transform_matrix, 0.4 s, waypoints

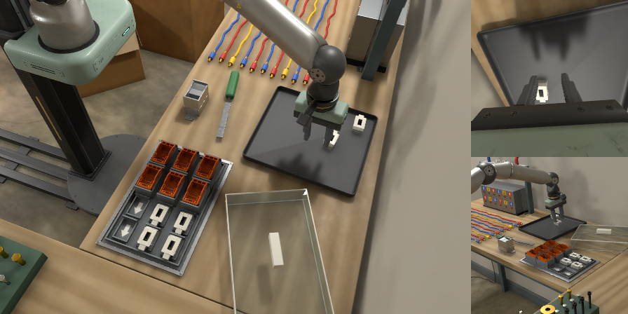R 770 -66 62, 11 -1 -99, -98 13 -11, 40. Base. Camera 774 -690 814, -19 54 -82, 94 35 2
matrix: -0.135 -0.985 0.110 0.770 -0.991 0.134 -0.013 -0.066 -0.002 -0.111 -0.994 0.062; gripper: 0.040
base: 0.000 0.000 0.000

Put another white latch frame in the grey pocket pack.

matrix: -0.151 -0.983 0.107 0.803 -0.989 0.151 -0.007 -0.025 -0.009 -0.107 -0.994 0.051
